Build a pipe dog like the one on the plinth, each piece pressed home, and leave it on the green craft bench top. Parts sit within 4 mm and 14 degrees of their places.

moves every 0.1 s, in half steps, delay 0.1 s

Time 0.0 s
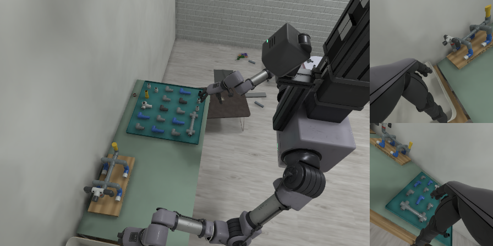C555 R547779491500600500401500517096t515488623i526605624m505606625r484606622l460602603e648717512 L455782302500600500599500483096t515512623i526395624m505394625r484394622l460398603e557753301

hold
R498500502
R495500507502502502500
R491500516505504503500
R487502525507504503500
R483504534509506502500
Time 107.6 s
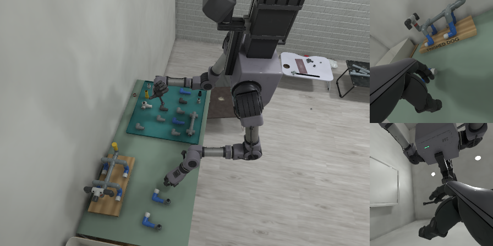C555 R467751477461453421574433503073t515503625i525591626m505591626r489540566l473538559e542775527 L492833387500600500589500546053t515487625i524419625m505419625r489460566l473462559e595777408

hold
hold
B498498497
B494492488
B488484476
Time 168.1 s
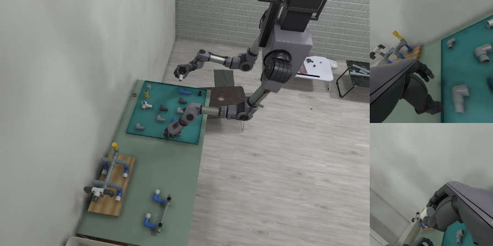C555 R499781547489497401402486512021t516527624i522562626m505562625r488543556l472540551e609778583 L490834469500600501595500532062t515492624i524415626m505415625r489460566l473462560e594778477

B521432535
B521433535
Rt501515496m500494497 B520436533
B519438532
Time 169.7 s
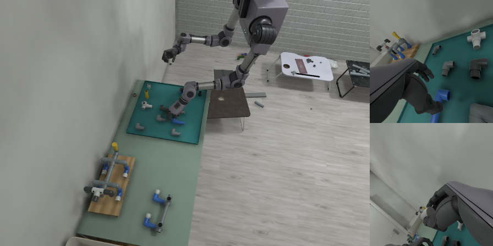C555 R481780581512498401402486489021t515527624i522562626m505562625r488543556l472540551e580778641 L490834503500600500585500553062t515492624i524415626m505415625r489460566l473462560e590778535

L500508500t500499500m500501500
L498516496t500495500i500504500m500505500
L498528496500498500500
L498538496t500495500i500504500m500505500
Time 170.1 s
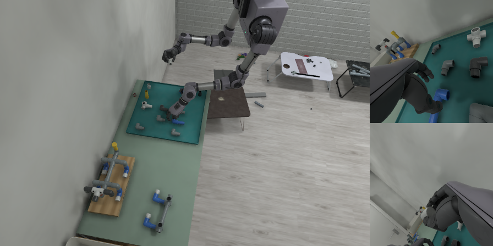C555 R481781581512498401402486489021t515527624i522562626m505562625r488543556l472540551e580778641 L490836502500600500585500553057t515489624i524417626m505418625r489460566l473462560e589778535

L500546496t500496500i500505500m500505500
L500546496t500496500i500505500m500505500
L500536498t500496500i500505500m500505500
L500522500t500496500i499506500m500505500
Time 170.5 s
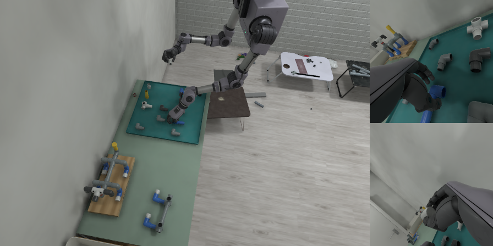C555 R481781581512498401402486489021t515527624i522562626m505562625r488543556l472540551e580778641 L490846502500600500584500554045t515484624i523423626m505424625r489460566l473462560e587777534

L500510500t500496500i499506500m500505500
Lt500496500i499506500m500505500
L500500500t500496500i499506500m500505500
Lt500496500i499506500m500505500
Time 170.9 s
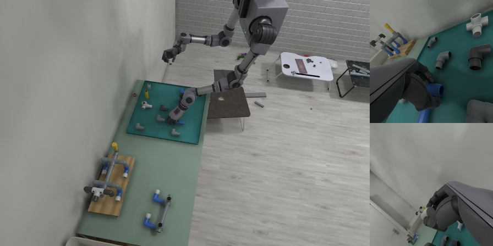C555 R481781581512498401402486489021t515527624i522562626m505562625r488543556l472540551e580778641 L490847502499600500584500554034t515479624i523430626m505430625r489460566l473462560e586777534

R498500500502500502500 Lt500496500i499506500m500505500
R498498498504498504500 Lt500501500i499506500m500500499
R494496496508496508500 Lt500496499i500503499m500502499
R490496493511494513500 Lt501488497i500505498m500505498r500500499l500500498
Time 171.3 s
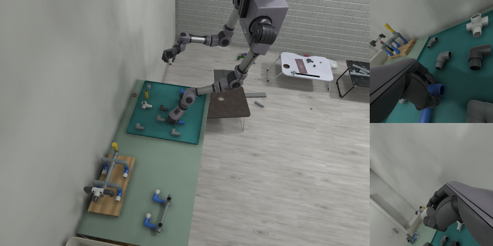C555 R480780581513501401402483487021t515527624i522562626m505562625r488543556l472540551e578778641 L490847502499600500584500554031t515480625i522435626m505432625r489460566l473462560e586777534

R486494493517490517500 L500496500t501479495i499507497m500509497r500500497
R486494493521488521500 L500486500t501484497i500506498m500507498l500500497
R484492493523488523500 L498468500t501486497i499507498r500500497
R484492493523488523500 L496452500500498498500r500500497l500500498
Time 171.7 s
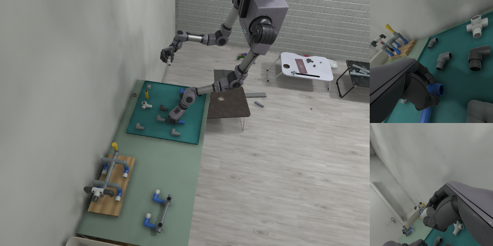C555 R478780580519515403406473478021t515527624i522562626m505562625r488543556l472540551e573776641 L490845502499600500584500554028t515477624i522435625m505433625r489460563l473462557e587777534

R482492495523486523500 L494438506504496498500t501486497m500508497l500500498
R482492497523486523500 L487432517512494497500r500500497l500500498
R482492501523488523500 L478442539522492493500t502485497i499508498r500499497l500500498
R482492501525488523500 L465454560533488488500t502484496m500509497l500499498
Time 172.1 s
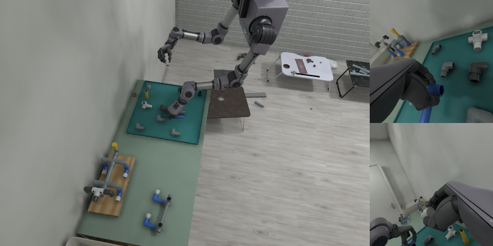C555 R474779579524537410416461462021t515527624i522562626m505562625r488543556l472540551e563772639 L487831506502600509582493557028t515477624i522435625m505433625r488459559l473462554e585777536

R480490505525486523500 L454464584543484484500t502482496i499509498r500499498l500499498
R480488505523486523500 L449466597547484480500t502480495i499510497m500510497r500499498l500499498
R482490509523486521500 L450462608549488479500l500499498
R481490509523486521500 L456452606545492476500r500499499
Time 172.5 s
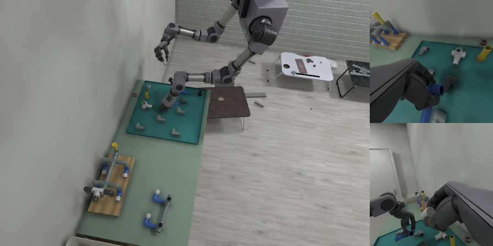C555 R471778580525554419426456448021t515527624i522562626m505562625r488543556l472540551e557769639 L479824525511592538574467559027t515477624i522435625m505433625r488458557l473461552e574772539

R481488511523484521500 L462442606543494474500m500510496r500499499l500499499
R481488511521484521500 L468434604539498476500
R484492507519488519500 L475426601537502476500
R490500501515490513500 L481424595533504474500
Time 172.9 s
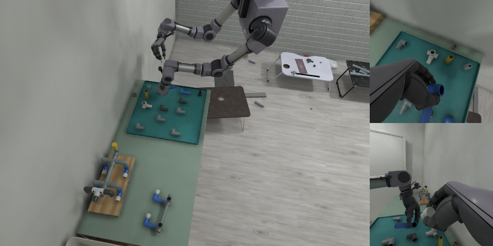C555 R466776583523570432440455434021t515527624i522562626m505562625r488543556l472540551e549764638 L471810549523573564563438547027t515477624i522436625m505433625r488457556l472460551e558762544

R496508494512492509500 L488426583529506476500
R499512490 L492434570523506479500
R503514490502500502500 L500454546515506487500
R504510492 L501470528508504492500
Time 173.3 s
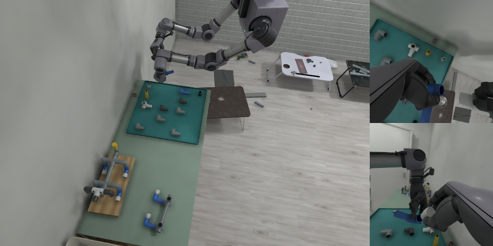C555 R466778582522575438446457428021t515527624i522562626m505562625r488543556l472540551e546762636 L469795566537554575553421531027t515477624i522436625m505433625r488457556l472460551e548752547

L499486512504502494500
hold
L500500498
hold
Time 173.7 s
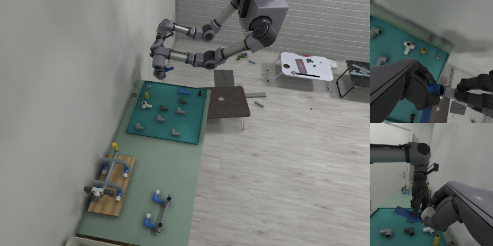C555 R466779581521576438446457428021t515527624i522562626m505562625r488543556l472540551e547762635 L469792569540551576551419528027t515477624i522436625m505433625r488457556l472460551e545749548

hold
R496504498498496496500
R494508494496492492500
R493510488497492488500
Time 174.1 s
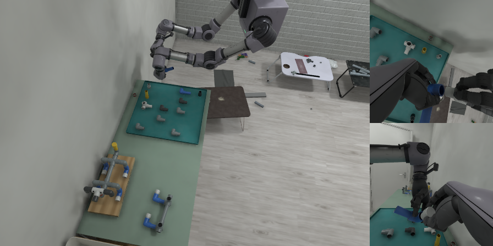C555 R466780581524575438446457427021t515527624i522562626m505562625r488543556l472540551e546761635 L470792568540551576551419528027t515477624i522436625m505433625r488457556l472460551e545750548

R495514486497492486500
R501514484 L500500500
R505516486
R507514488500500500500
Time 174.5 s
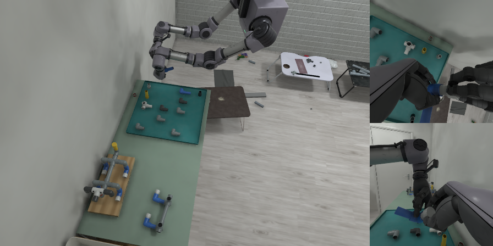C555 R466783578532571438447460426021t515527624i522562626m505562625r488543556l472540551e541757634 L470792569540551576551419528027t515477624i522436625m505433625r488457556l472460551e545750548

R504510492
hold
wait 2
R500502498t502525492i499486495m500490496l500500501 L500498502t502468489i499515495m500516493r500500501
R502504496t504537484i498479492m500485493r500499501 L498496504t505452476i498524490m500524487
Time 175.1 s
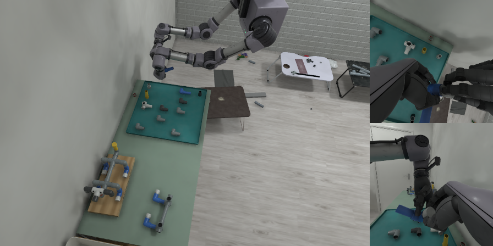C555 R466784577532571438447460426021t515527624i522562626m505562625r488543556l472540551e542758633 L470792568540551576551419528027t515477624i522436625m505433625r488457556l472460551e545750548

R504508494t505541481i498477491m500482492 L496492506t506450474i498526489m500526486
R505510490t506545477i498474489m500480490r500499500 L495488510t507450473i498528488m500528485
R507514488t507548473i498471487m500477488r500501499l500500499 L493486512t508452474m500530485r500500499
R509518486t508549471i497470486m500476487 L493482516502500502500m500531484
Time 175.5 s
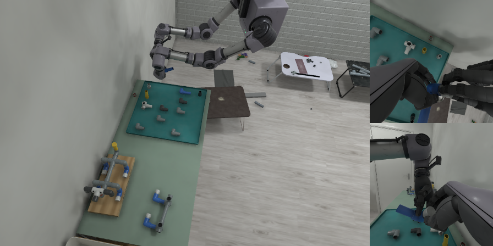C555 R466784576532571438447459426019t515528624i522562626m505562625r488542557l472540552e542758633 L470792569540551576551419529025t513473623i522435625m505431625r488457556l472460551e545749548

R509520486i497469485 L493482516m500530485
R509520486i497470486 L493482516
Rt507549471
hold
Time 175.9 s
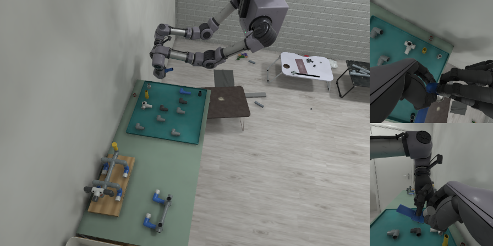C555 R466785576531572438447459426018t515529623i522563626m505563625r488543556l472540551e542758632 L469791569540552576550419529024t510469622i522433626m505427627r488457556l472460551e545749548

R511518489
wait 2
R509516490 L493486512
R506512492 L495490510
R504506496 L498494504
R502502502 L500500500
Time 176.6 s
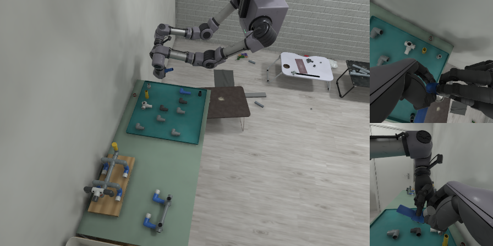C555 R466785576532572438446460426018t515529623i522563626m505563625r488543556l472540551e542758632 L469791569539552576551419529024t510469622i522434626m505427627r488457556l472460551e545749548

R500498504 L502504496
R500496504 L502504496
L502504494t509454474m500530486
hold
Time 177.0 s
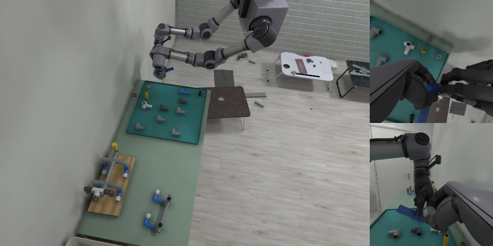C555 R467784576532571438446460426018t514530623i522563626m505563625r488543556l472540551e542758633 L469792569539551577551419528024t513472623i522435626m505430626r488457556l472460551e546750548

hold
hold
Rt504527490i499484495m500486494 L500502498t506459479i498525490m500526489
R498498502t500501500i500499500m500499500 Lt504465485i498521492m500522491l500499499
Rt500499500i500501500m500501500 L500500498t503472489i499517494m500519493
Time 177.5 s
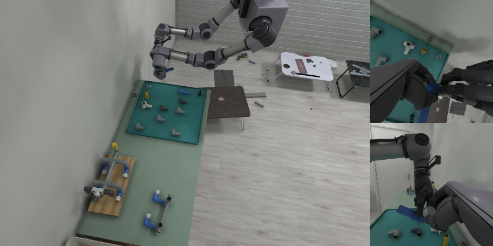C555 R467784576532571438446460426019t514529624i522563626m505563625r488543556l472540551e542758633 L469792569539551577551419528024t512472623i522435626m505430626r488457556l472460551e545750548

L500500500t503475491i499515495m500517494
R498496504t500501499i500500499m500501499 L500498500t502478493i499514496m500516495
R496494508t500500499i500500499 Lt502479493i499512496m500514495
R493492518502500500500t500497499i500504499m500505500 Lt502480494m500513496
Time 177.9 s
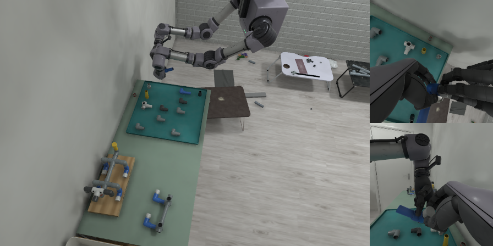C555 R466784577532571438446460426024t514527624i522565627m505565626r488543556l472540551e542758633 L469792569539551576551419528025t512473623i522435626m505430626r488457556l472459550e545750548

R490492530504504498500t500494500i501508499m500508500r500498504l500499504 L500498498500502502500t502481494i499510497
R492502546510510499500t500491501i501511499m500510501r500499505 L499494490500506508500t502481495m500512496l500500501
R497520560514516501500t501491501i501511499m500510500r500499505l500499504 L499488480499510516500t502482495i499509497
R504544570520522501500t501490501i501509500m500511500r500499506l500499504 L502478466497514524500
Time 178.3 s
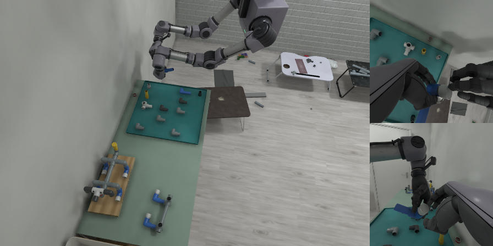C555 R464784585529574440443464427040t514520624i523575625m505574626r488542560l472539554e544760638 L469791567539553575555421527026t510474623i522436626m505430626r488457556l472459551e546751547

R514564577526526501500t501490500i501508500m500511499l500499504 L504470454494520532500m500511496
R526578579530528502500r500499504l500499504 L509462440490528542500t503482495i500508498m500511497
R538582574528528501500m500503500r500499502l500499502 L514458433486532545500
R552588569528526503500 L520454431481534549500
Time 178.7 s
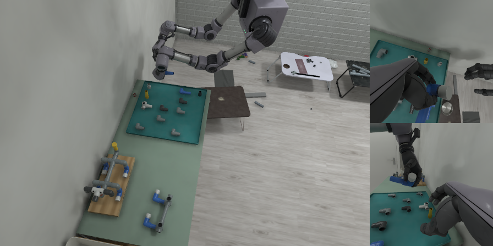C555 R468798601518585451429476433061t515509624i524584625m505586625r489541565l473538559e557770643 L470784556535567565578440520026t510474623i522436626m505430626r488457556l472459551e552757543

R563588563528522503500 L524454431479532549500
R573586558528520501500 L526452431477532549500
R581582556528518501500 L526452433476532547500
R587574557528518503500 L525450437472530547500
